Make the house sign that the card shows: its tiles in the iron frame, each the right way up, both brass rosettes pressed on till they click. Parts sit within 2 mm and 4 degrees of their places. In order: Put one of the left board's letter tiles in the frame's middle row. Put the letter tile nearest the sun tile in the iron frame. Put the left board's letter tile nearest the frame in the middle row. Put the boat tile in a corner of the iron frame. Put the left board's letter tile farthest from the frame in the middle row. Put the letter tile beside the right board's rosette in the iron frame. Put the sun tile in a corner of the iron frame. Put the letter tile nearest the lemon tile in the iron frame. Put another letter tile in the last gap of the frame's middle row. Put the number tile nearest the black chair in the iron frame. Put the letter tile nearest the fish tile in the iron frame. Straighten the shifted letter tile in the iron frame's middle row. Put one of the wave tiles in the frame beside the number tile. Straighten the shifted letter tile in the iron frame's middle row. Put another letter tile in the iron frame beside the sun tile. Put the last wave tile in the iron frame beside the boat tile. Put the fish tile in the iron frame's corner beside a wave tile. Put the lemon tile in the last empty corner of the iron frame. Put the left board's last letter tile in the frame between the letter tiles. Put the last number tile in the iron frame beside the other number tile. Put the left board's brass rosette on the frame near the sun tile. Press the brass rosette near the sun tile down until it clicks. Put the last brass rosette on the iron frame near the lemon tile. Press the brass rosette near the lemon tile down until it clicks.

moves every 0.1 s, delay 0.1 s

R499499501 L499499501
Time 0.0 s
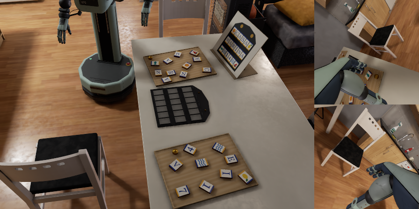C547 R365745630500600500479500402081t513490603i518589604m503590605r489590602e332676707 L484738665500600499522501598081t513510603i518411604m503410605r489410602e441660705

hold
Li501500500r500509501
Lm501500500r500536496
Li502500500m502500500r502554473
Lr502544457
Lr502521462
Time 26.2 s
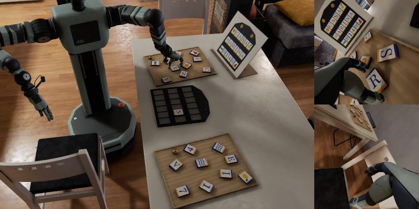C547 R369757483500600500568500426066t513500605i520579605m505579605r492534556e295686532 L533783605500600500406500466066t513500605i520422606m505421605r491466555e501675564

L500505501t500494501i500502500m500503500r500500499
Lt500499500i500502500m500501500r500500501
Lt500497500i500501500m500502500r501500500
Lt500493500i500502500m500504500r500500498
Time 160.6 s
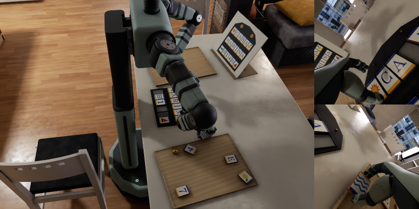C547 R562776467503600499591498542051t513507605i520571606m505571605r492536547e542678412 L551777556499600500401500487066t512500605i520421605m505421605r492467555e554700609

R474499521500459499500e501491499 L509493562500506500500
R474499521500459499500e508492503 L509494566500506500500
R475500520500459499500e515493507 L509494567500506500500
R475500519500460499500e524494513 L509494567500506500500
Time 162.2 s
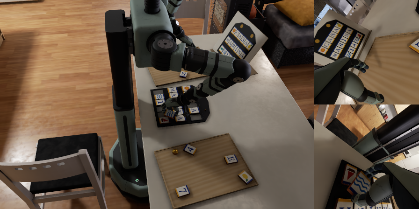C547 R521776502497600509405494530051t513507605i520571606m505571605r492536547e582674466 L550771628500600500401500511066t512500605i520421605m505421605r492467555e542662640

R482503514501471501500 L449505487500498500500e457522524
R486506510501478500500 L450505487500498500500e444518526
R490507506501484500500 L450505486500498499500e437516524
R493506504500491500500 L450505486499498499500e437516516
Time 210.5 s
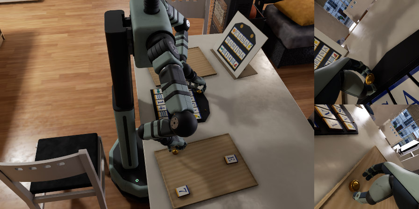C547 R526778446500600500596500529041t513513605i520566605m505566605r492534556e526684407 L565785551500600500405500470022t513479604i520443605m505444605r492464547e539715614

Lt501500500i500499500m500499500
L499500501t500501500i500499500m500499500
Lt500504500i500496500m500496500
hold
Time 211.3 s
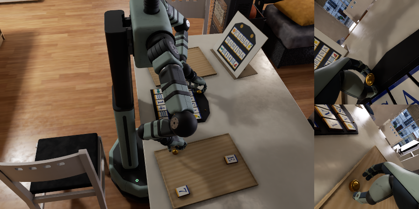C547 R526778446500600500596500529041t513513605i520566605m505566605r492534556e526684407 L565785551500600500405500470032t513483604i520438605m505439605r492465549e539715614

L499494501r500501504
L499493501r500501504
L499494500t500499500m500501500
L500494501t500496500i500504500m500504500
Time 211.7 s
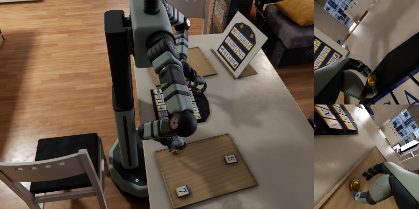C547 R526778446500600500596500529041t513513605i520566605m505566605r492534556e526684407 L565783551500600500405500470033t513483604i520438605m505438605r492466554e539714615

L499494501i500505500m500505500r500500501
L499494501t500496500m500505500
L499495500t500496500i500505500m500505500
Li500505500m500505500
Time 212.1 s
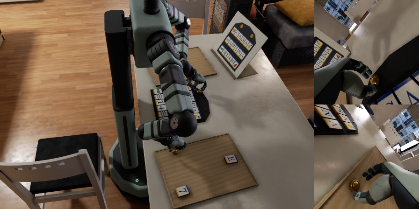C547 R526778446500600500596500529041t513513605i520566605m505566605r492534556e526684407 L565781551500600500405500470023t513479604i520443605m505443605r492466555e540713616

Lt500497500i500505500m500505500
L499501501t500497500i500505500m500505500
L499503501t500496500i500505500m500505500
L499504501i500505500m500505500
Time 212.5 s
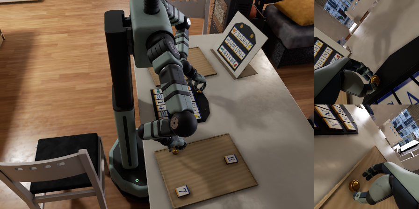C547 R526778446500600500596500529041t513513605i520566605m505566605r492534556e526684407 L565781551500600500405500470014t513476604i520449605m505450605r492466556e540713616

L499504500t500496500i500505500m500505500
L499504500t499496500i500505500m500505500
L498504500t499496500i500506500m500505500
L497506500t500496500
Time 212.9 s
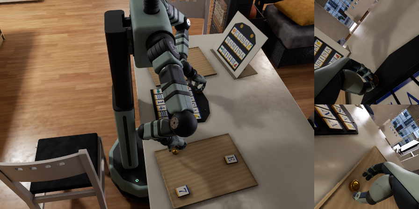C547 R526778447500600500596500529041t513513605i520566605m505566605r492534556e526683407 L566782552500600500405500469004t513471604i520455606m505455605r492466556e540714615

L497508500t500496500
L496510499t500497499i499502499m500501500
L496511499t501493498i499503499m500503499r500500498
L500500500500500500500
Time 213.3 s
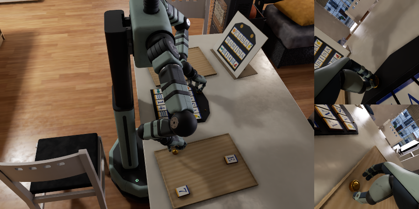C547 R526778447500600500596500529041t513513605i520566605m505566605r492534556e526684407 L566782552501600500405501469000t512470605i520458605m505456604r492466556e540714615

L500499501t501493498i499503499r500500497
Lt501493498i499504499m499505499
L499501501r500500498
Lr500499498
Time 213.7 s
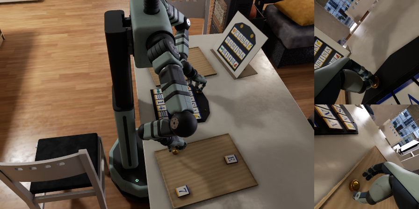C547 R526778446500600500596500529041t513513605i520566605m505566605r492534556e526684407 L566782552501600500405501469000t512467604i520460605m505458605r492466552e540714615

Lm500502499
L499500501
L499497501
L499492501m500503499r500500499
L499485501t501493498m500503499
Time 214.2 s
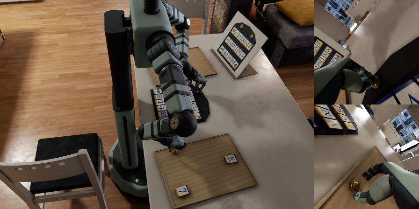C547 R526778446500600500596500529041t513513605i520566605m505566605r492534556e526683407 L566781552501600500405501469000t512467604i520461605m505459604r492465551e540714615

L499483501t501492498i499502499r500499498
Lt501491497i499503499m500504498
L499497500t502490497m499504498r500499498
hold
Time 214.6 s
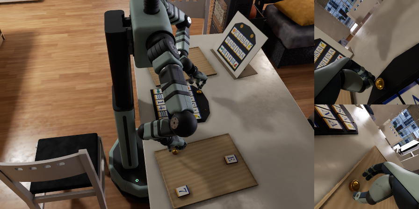C547 R526778446500600500596500529041t513513605i520566605m505566605r492534556e526684407 L566776552501600500405501469000t512466604i519461605m506460605r492464549e541712617

Lr500499498
R499501501 L499499502t501496498i499501499m500501499
R500507503e501508503 L499498507500501500500t500508501i502490502m501489502r500501501
R500512504e501510503 L499496515500502500500t500525502i502472503m501473503r500501504
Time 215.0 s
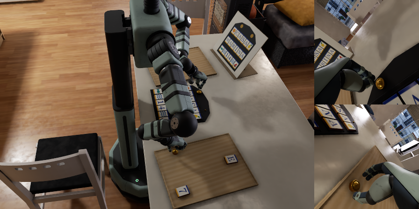C547 R526779447500600500596500529041t513513605i520566605m505566605r492534556e526684407 L566776552501600500405501469000t512466604i519460605m505459605r492463547e541712617

R499513503e500512504 L498494526500504500500t500533501i502462501m500465501r500502507
R499510502t500502499i500498500m500498500e500509503 L497492536500506500500t500528500i501472500m500474499r500502507
R499507501t500504499m500499500r500500499e499506502 L497490546500507500500i498483498m500485498r500501504
R499504501t500501500i500499500e498502500 L497489550499508500500i499491497r500500502
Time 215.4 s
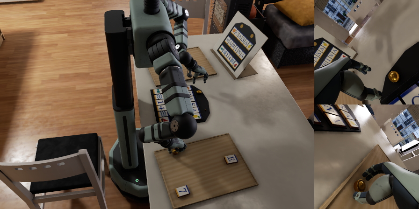C547 R527784447500600500596500529039t513514604i520565605m505565605r492534556e526688409 L566773564501600500403501476057t512497605i521429608m505425606r492466554e537706627

Rt500503500i500497500m500497500 L498488552499508500500i499492497
Rt500506500i500494500m500494500 L496487557500509500500
Rt500509500i500491500m500491500r500500501 L496486561500509501500i500498499e449456535
Rt500510500i500490500m500489500 L497487561500509501500
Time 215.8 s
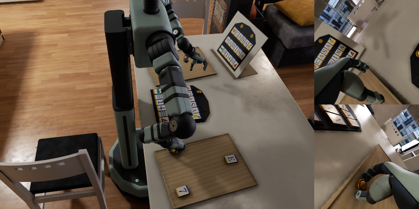C547 R526785448500600500596500529030t513519604i520560605m505561605r492534555e526689409 L566768587501600500401501489067t512501605i520421606m505421606r492466555e515696646

Rt500503500i500498500m500499500r499500500 L496487563500510501500
Rt501508498i499498499m500498499r500500498 L496486563500510500500
Rt501514495i499496498m500497497 L496487558499509500500
Rt501513496m500495498r500500497 L497488550499508500500
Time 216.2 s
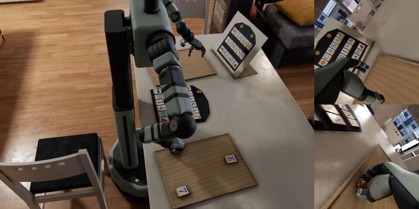C547 R527785448500600500596500529023t513522604i520557605m505558605r492534554e526689409 L565763613500600500400500503067t512501605i520421606m505421606r492466555e498676655

Rt501513496i499492498m500492497 L498490540500506500500
Rt501512497r500500498 L499493529500505500500
R499496499m499492498r500500498 L499495518
R499490499r500500498 L500497511500502500500
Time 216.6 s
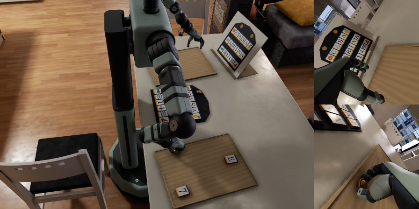C547 R527784448500600500596500529021t513523604i520556605m506557605r492534552e526689409 L564759629500600500401500512067t512501605i520421606m505421606r492466555e489667656

R501485502 L499498506
R504484507r500500498 L499499502
R509486516500501500500
R515488525500502500500
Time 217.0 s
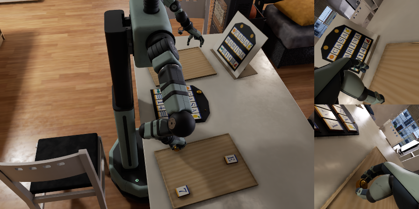C547 R528779450500600500596500529021t513523604i520556605m505557605r492534550e525684407 L564758631500600500401500513067t512501605i520421606m505421606r492466555e488666656

R523492537500502500500t501514496r500501498
R530497547500503500500e516527513
R534499553501503500500e513534518
R533499554500503500500e509539521
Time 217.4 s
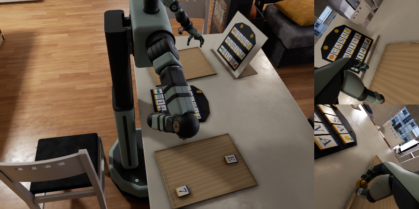C547 R539776466500600500597500525021t513523604i520556605m505557605r492535547e529690410 L564758631500600500401500513067t512501605i520421606m505421606r492466555e488666656

R533499554500503500500r500501499e510542527
R533499554500503500500e516543536
R534499554500503499500e521541543
R535500554500503499500e523535548
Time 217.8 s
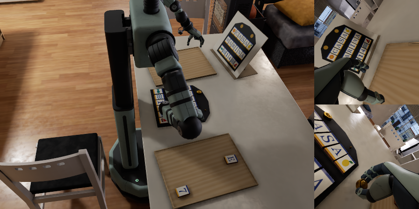C547 R553776489500600500598500521021t513523604i520556605m505557605r492536547e535707421 L564758631500600500401500513067t512501605i520421606m505421606r492466555e488666656

R532501550500503500500e522528547
R527502542500503500500e519518538
R521504533e511511526
R516507525501502499500e503508515
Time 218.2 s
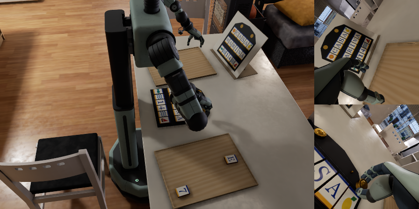C547 R567777509500600500599500517021t513523604i520556605m505557605r492536546e543719440 L564759631500600500401500513067t512501605i520421606m505421606r492466555e488666656

R509508515
R505507509
R502505504500500500500t500513496
R500503501
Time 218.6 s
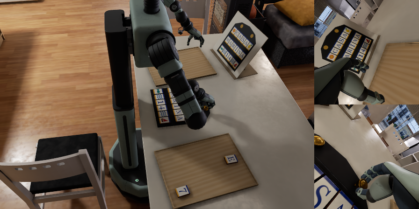C547 R571780516500600500599500516021t513523604i520556605m505557605r492536546e544722444 L564758631500600500401500513067t512501605i520421606m505421606r492466555e488666656

hold
hold
hold
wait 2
L500499497
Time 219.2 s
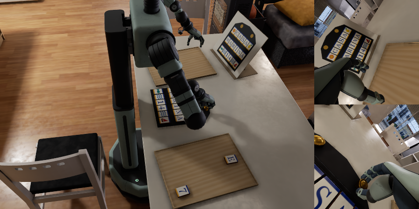C547 R571781516500600500599500516021t512523604i520556605m505557605r492536546e543722444 L564758631500600500401500513067t512501605i520421606m505421606r492466555e488666656

hold
hold
hold
R499501500
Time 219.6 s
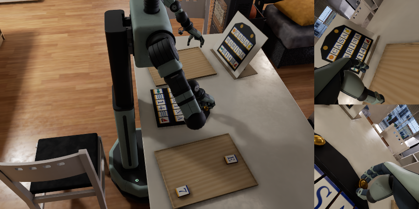C547 R571781516500600500599500516021t512523604i520556605m505557605r492536546e543722444 L565758631500600500401500513067t512501605i520421606m505421606r492466555e488666656

R499503501
R500504501
R500504500
R499505499
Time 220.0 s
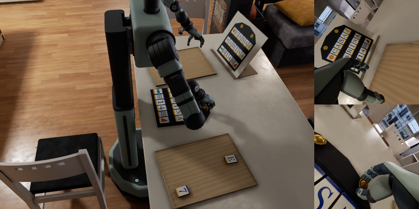C547 R571782516500600500599500516021t512523604i520556605m505557605r492536546e542722445 L565758631500600500401500513067t512501605i520421606m505421606r492466555e488666656

R499505499
R499504499
R499504499 L499499499
R499504499
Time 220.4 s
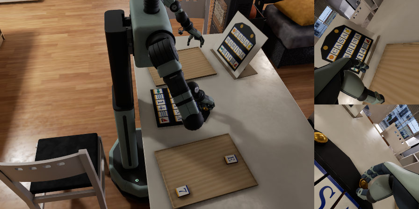C547 R571784516500600500599500516021t512523604i520556605m505557605r492536546e541723444 L565758631500600500401500513067t512501605i520421606m505421606r492466555e488666656

hold
hold
Rt502513497i499494499
Rt501506499i500497499m500497499
Rt500499500i500500499m500500501
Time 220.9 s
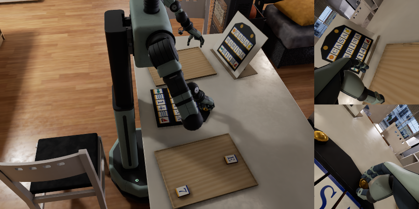C547 R571785517500600500599500516021t512523604i520556605m505557605r492536546e540723444 L564758631500600500401500513067t512501605i520421606m505421606r492466555e488666656

Ri500501500m500501500
hold
Rt500500499i500501500m500501499
Rt500499500i500502500m500502500
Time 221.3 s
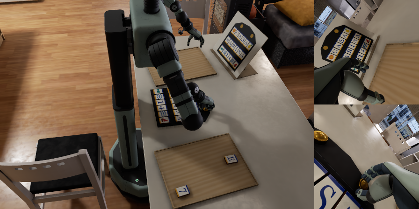C547 R571785516500600500599500516024t512521604i520557605m505558605r492536546e540723444 L565758631500600500401500513067t512501605i520421606m505421606r492466555e488666656

Rt500497500i500503500m500504500
Rt500497500m500503500
Ri500502500r500499503
Ri500502500r500499504
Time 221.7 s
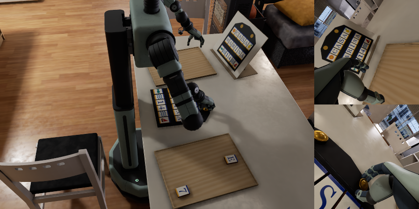C547 R571785516500600500599500516030t512518604i520560605m505561605r492536547e540723444 L565758631500600500401500513067t512501605i520421606m505421606r492466555e488666656

R500498499r500499504
R500496499m501501500r500499505
R499494499t501499500r500499505
R499494499t501499500
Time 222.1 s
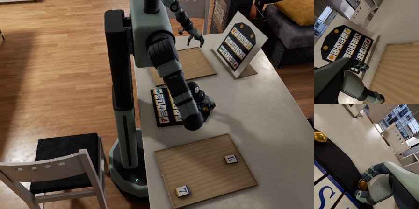C547 R571784516500600500599500516032t512518604i520562605m505562605r492534552e541723444 L564758631500600500401500513067t512501605i520421606m505421606r492466555e488666656

R499494499t501500501m500499500r500500502
R499494499t500503501i500496500m500496500e501500501
R499493499
R499494500t500505500i500496500m500496500
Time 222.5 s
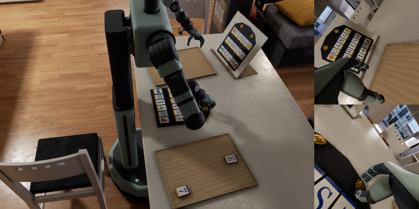C547 R571782516500600500599500516029t513518605i520560605m505560605r492534555e542722445 L565758631500600500401500513067t512501605i520421606m505421606r492466555e488666656

R499495499t500505500i500496500m500496500
Rt500505500i500496500m500496500
Rt500504500i500496500m500496500
R500501500t500504500i500496500m500496500
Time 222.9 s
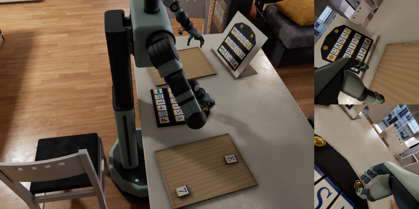C547 R571780516500600500599500516019t513524605i520555605m505555605r492534555e544722445 L565758631500600500401500513067t512501605i520421606m505421606r492466555e488666656

R500503500t500505500i500496500m500496500
R499504499t500505500i500496500m500496500
R499504499t500505500i500496500m500495500
R499504499t500505500i500496500m500495500
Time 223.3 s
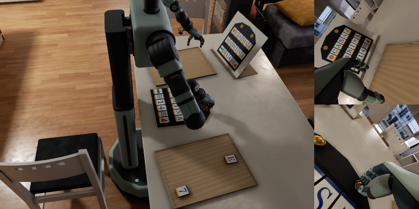C547 R571782516500600500599500516009t513529605i520550605m505550605r492534555e543722445 L564758631500600500401500513067t512501605i520421606m505421606r492466555e488666656

R499504499t500505500i500495500m500495500
R498506499t500501499i500495500m500501500
R498508498t500501499i500495500m500501500
R498510498t500507498i500500499m500498499
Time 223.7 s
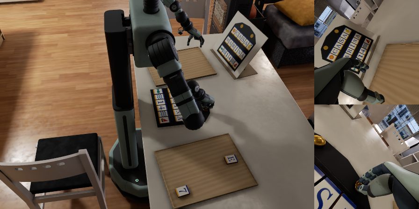C547 R571782517501600500599499515005t512529605i520545605m505548605r492534555e542723445 L564758631500600500401500513067t512501605i520421606m505421606r492466555e488666656

R498511498t501512497i499499499m500496499r500500499
R500500499500500500500r500500497
R500500498
R500501499500500500500
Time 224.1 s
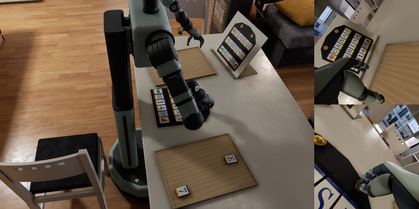C547 R571782517500600500599500516000t512535604i519544605m506547605r492534553e541723444 L564759631500600500401500513067t512501605i520421606m505421606r492466555e488666656

Rr500501498
hold
Rr500501498
R499501498
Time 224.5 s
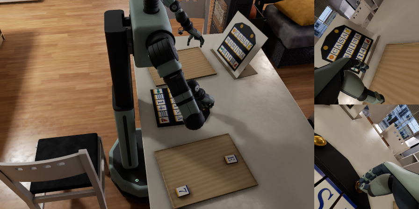C547 R571782517500600500599500516000t512535604i519544605m506547605r492535551e542722444 L564758631500600500401500513067t512501605i520421606m505421606r492466555e488666656

R499498497
R499494498
R499488499
R498483500t501505498i500498499m500498499
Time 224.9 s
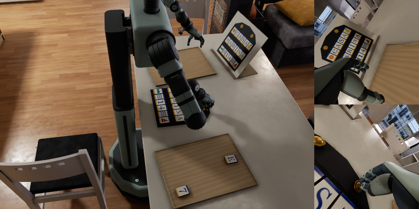C547 R571781516500600500599500516000t512537603i519544605m505546604r492535550e543722444 L565758631500600500401500513067t512501605i520421606m505421606r492466555e488666656

R498487499t501506498i499497499m499497499r500500499
R499495499t501507497r500500498
Rt501508497i499496498
Rm500497498r500501498
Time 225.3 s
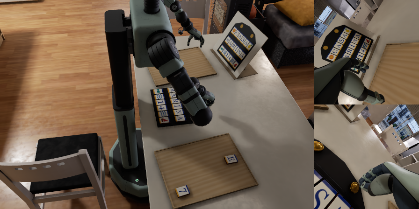C547 R571777517500600500599500516000t512538603i519545605m505545604r492535549e549719447 L565758631500600500401500513067t512501605i520421606m505421606r492466555e488666656

Rt501507498
R500498496t501497501i500504501m501505501r500500501
R502496491500499500500t500478503i503520503m501521503r500499504
R504494483500498500500t500465502i501528502m500531502r500500506
R505492475500498500500t500466500i500525500m500525500r500498506
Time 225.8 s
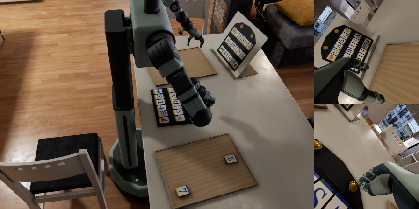C547 R572776515500600500599500516004t513534604i520550606m505551605r492535549e548719444 L565758631500600500401500513067t512501605i520421606m505421606r492466555e488666656

R507491469500497500500i499518498m500516498r500499504
R509490465500496499500m500507499
R509489460500496499500r500500501
R510488457501496500500
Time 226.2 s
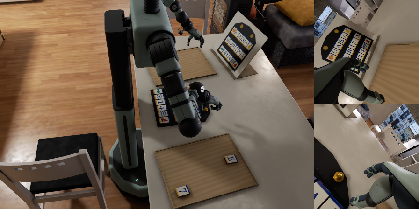C547 R575772503500600500598500520064t513501604i520577606m506578605r492534555e534713427 L564758631500600500401500513067t512501605i520421606m505421606r492466555e488666656

R511488454500495501500e490456466
R511488452500495501500e494453471
R510489453500495501500e496453476
R511488453500495500500e497451480
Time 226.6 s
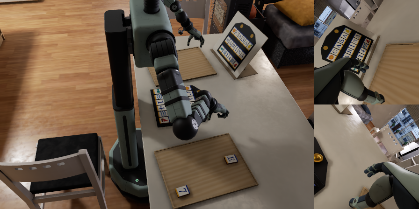C547 R580767484500600500596500526066t513500604i520579605m505579605r492534555e529696413 L565758631500600500401500513067t512501605i520421606m505421606r492466555e488666656

R512487453500495500500
R513487452500495500500
R512488455500496500500
R510490460500496500500
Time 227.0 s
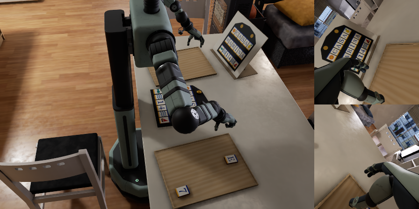C547 R585762464500600500594500533066t513500604i520579605m505579605r492534555e527676406 L565758631500600500401500513067t512501605i520421606m505421606r492466555e488666656

R508491467500497500500
R505493476500498500500
R504495484500498500500
R502497490
